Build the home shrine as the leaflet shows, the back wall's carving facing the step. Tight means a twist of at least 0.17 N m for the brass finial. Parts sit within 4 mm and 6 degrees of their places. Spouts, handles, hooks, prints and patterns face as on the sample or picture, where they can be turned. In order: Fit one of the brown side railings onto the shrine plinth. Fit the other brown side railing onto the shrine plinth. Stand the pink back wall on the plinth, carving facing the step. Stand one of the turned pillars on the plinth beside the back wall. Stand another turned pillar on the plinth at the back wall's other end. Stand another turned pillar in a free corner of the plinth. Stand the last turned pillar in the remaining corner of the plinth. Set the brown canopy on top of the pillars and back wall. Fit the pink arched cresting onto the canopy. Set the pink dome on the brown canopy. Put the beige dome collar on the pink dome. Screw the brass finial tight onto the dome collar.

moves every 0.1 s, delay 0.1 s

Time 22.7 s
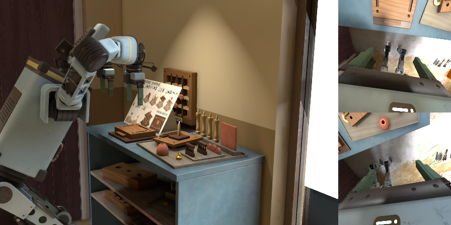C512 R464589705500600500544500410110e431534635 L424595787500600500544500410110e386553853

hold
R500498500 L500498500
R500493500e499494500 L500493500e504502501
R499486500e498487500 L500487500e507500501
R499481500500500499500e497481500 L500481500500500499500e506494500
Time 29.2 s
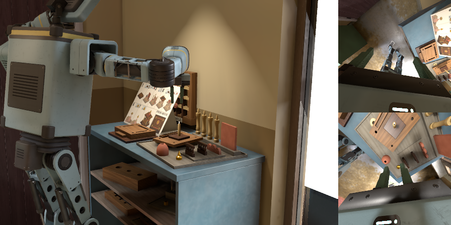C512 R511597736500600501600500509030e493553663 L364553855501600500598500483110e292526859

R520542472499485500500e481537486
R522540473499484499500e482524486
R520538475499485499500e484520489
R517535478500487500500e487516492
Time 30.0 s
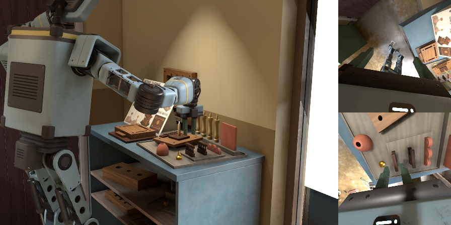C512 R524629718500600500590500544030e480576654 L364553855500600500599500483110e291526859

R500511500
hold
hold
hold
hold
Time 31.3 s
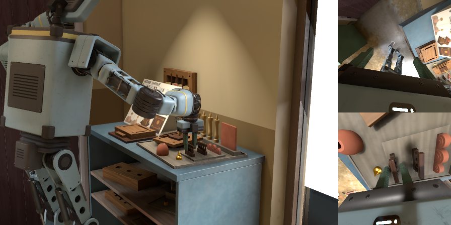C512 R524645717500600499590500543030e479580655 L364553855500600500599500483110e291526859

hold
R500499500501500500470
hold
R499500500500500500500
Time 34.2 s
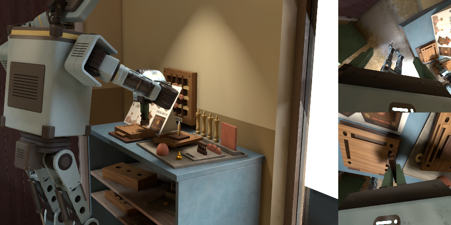C512 R469626797500600499584499445010e495585726 L364553855500600500599500483110e291526859

R469497544501517500500e482494548
R470498544501516500500e476498546
R471498543501516500500e473501543
R473499539501514499500e473500537
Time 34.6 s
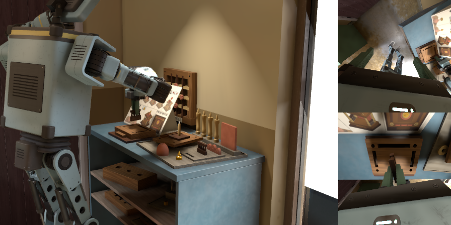C512 R455625816500600499567499426010e487583747 L364553855500600500599500483110e291526859

R479510529501511500500
R486519520501507500500
R494521509501504500500
R499515502
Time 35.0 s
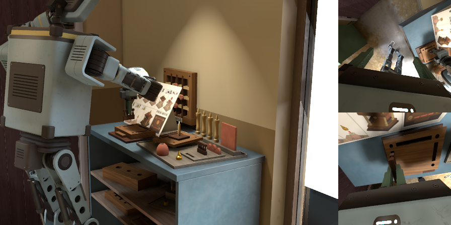C512 R446629829500600500554499416010e477584759 L364553855500600500599500483110e291526859

R500508500500500500500
R500503500
R500500500
hold
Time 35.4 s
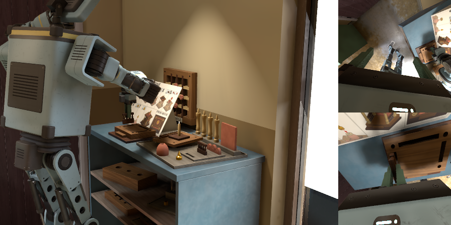C512 R446633830501600500553500415010e476586760 L364553855500600500599500483110e291526859

hold
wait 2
R500500499
R500502497501501500500
R500503496
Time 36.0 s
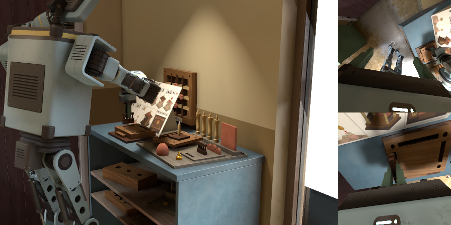C512 R446633830501600500553500415010e476586759 L364553855500600500599500483110e291526859

R500503496500501501500
R500503498
R500505499
R500506500
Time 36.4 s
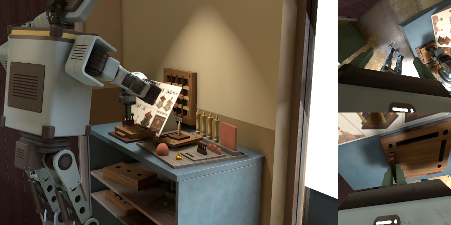C512 R446634828500600500552501414010e476587758 L364553855500600500599500483110e291526859

R500506500
R500505500
R500505500
R500506499
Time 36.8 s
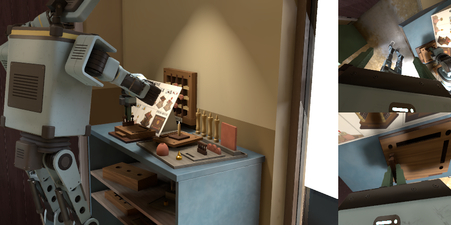C512 R446637828500600501552500414010e476588757 L364553855500600500599500483110e291526859

R500507499
R500508498
R500510498
R500511498
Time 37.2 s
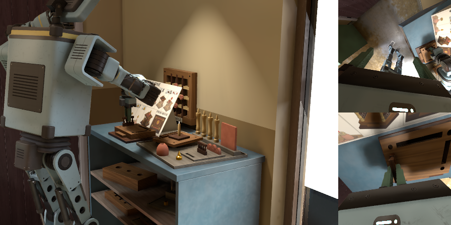C512 R446638828500600501552501414010e476589757 L364553855500600500599500483110e291526859

R500512498
R500512498
R500512497
R500512497
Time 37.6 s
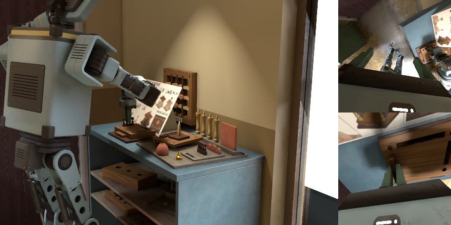C512 R446640828500600501552501414010e476590757 L364554855500600500599500483110e291526859

R500513497
R500513497
R500513496
R500514496
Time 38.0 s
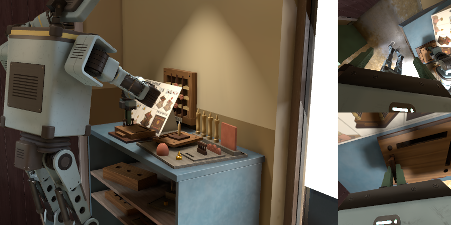C512 R446641828499600502552502414010e475590756 L364553855500600500599500483110e291526859

hold
R500514496499500499500
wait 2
R499508497
R499502499
R499501499
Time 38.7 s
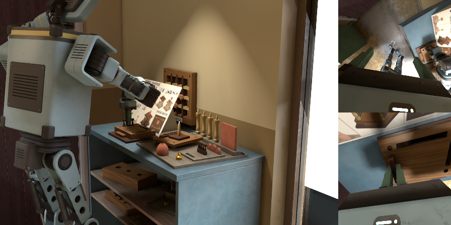C512 R446641828500600501551501414010e475590756 L364554855500600500599500483110e292526859

R499501499500500500520
R499501499500500500500
hold
hold
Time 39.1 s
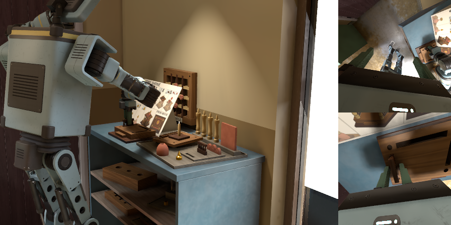C512 R446641828500600501552501414027e475591756 L364553855500600500599500483110e291526859

hold
R500500500
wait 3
R500492500
R501481499e505490502
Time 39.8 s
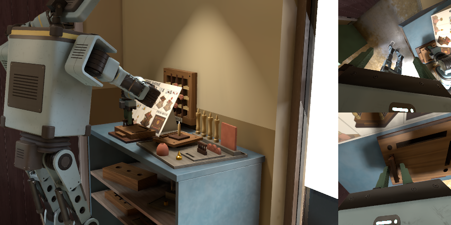C512 R446641828500600501551501414030e475590756 L364553855500600500599500483110e291526859

R503472496500499500500e509486501
R507471491499497500500
R515479483499493500500
R524488474500489500500
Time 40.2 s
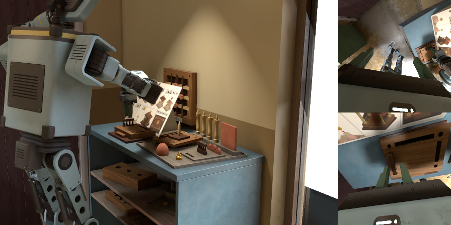C512 R447630826500600501553501415030e479586756 L364553855500600500599500483110e291526858

R530493466500487500500
R534495462499485500500
R535495461499484500500
R536495460499484500500
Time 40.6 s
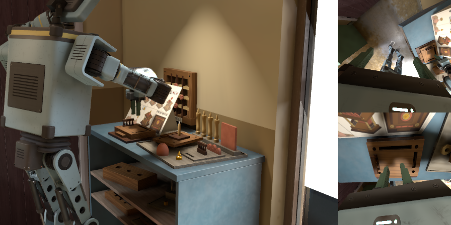C512 R459626813500600501568501427030e489583742 L364553855500600500599500483110e291526859

R535495460499484501500
R535496460499484501500e519485454
R536496460499484500500
R535495461500484500500
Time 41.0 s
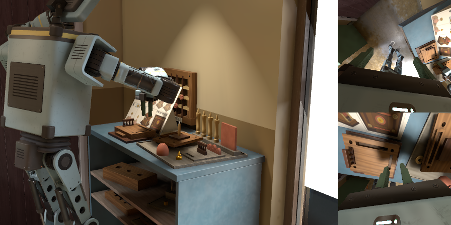C512 R473624798500600501582501443030e499578722 L364553855500600500599500483110e291526859

R535495461500484500500
R536494461499484500500
R536495461499484500500
R535495461500484500500
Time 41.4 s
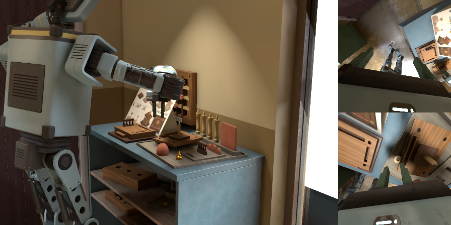C512 R490621778500600501595500468030e502571702 L364553855500600500599500483110e291526859

R536496460500484500500
R536498460500484500500
R535502461500484500500
R536506461499484499500
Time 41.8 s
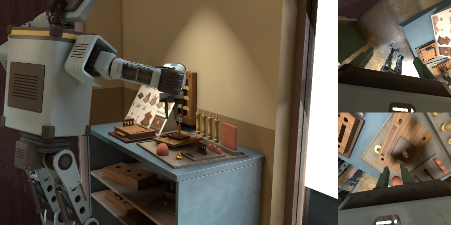C512 R504619763500600501599500488030e501563683 L364553855500600500599500483110e291526859

R536508461499484499500
R536508461500484500500
R536508460500484500500
R535508460500484500500
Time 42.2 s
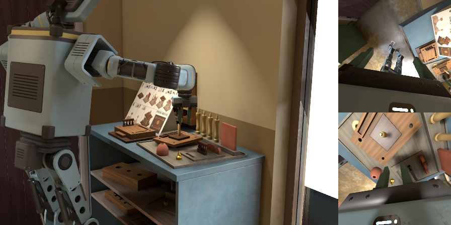C512 R519622746500600500599500512030e497556671 L364553855500600500599500483110e291526859

R532508464500485500500
R529510468500487499500
R522517476500490499500
R514524484499493500500
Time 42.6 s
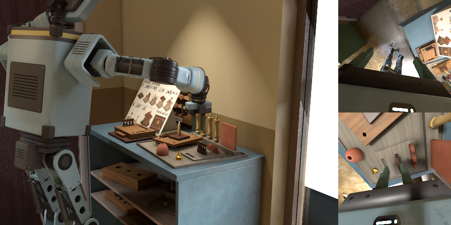C512 R533625729500600500594500535030e494551665 L364553855500600500599500483110e291526859

R507522493
R502515498
R500507500
hold
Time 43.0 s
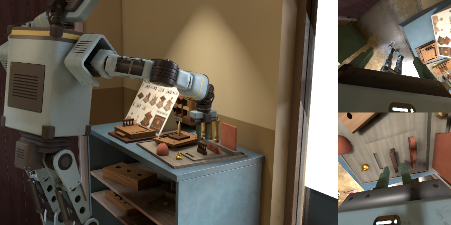C512 R539635723500600500591501542030e495554666 L364553855500600500599500483110e291526859

hold
hold
hold
R499510503501498500500
R499519506501496499500
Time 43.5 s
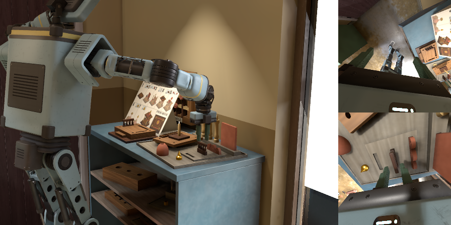C512 R539635723500600500591500542030e495554666 L364553855500600500599500483110e291526859

R499522504
R500519501
R500512500
hold
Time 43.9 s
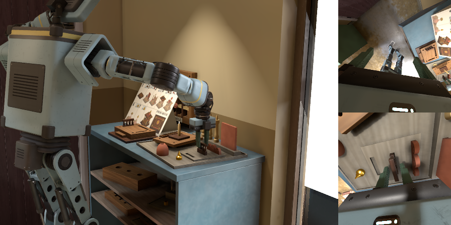C512 R538644725501600501589499545030e496557668 L364553855500600500599500483110e291526859

R500500500500499500500
R500500500500499500470
R500500500500500500500
hold
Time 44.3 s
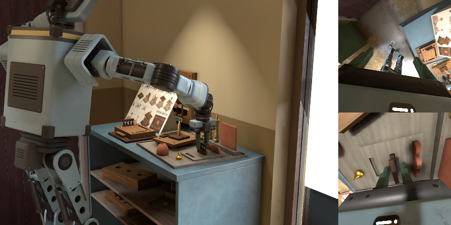C512 R538645725501600500589499546026e496558668 L364553855500600500599500483110e291526859

hold
hold
hold
R499490501
R497481502500502500500
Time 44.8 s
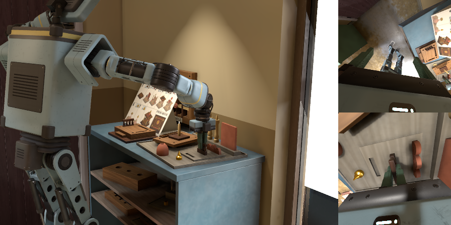C512 R538645725501600500589499546011e496558668 L364553855500600500599500483110e291526859

R490477507500505500500
R481478513500509501500
R473482518500513501500
R467486521500516500500
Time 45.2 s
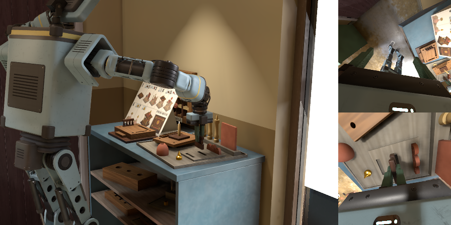C512 R535637727501600500591499541011e495554666 L364553855500600500599500483110e291526859

R464488523500518500500
R464488525500518501500
R464490526500518501500
R465493527500519501500e506508514
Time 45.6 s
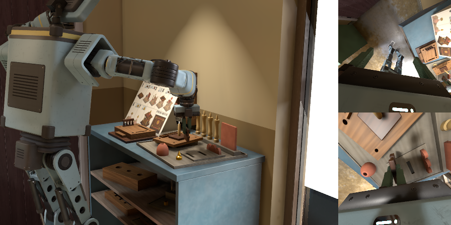C512 R521631736501600500598499518011e495555667 L364553855500600500599500483110e291526859

R466496528500519501500e508509519
R468497529500518500500e508514521
R467499529499518500500e508517524
R468498530500519501500e507518527
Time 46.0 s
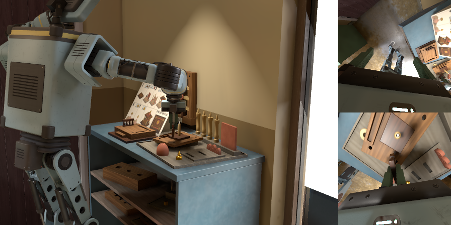C512 R505628750501600500599499487011e498559674 L364554855500600500599500483110e292526859

R469497530500519501500
R469499530500518500500
R471497532500518500500
R471498532500518500500
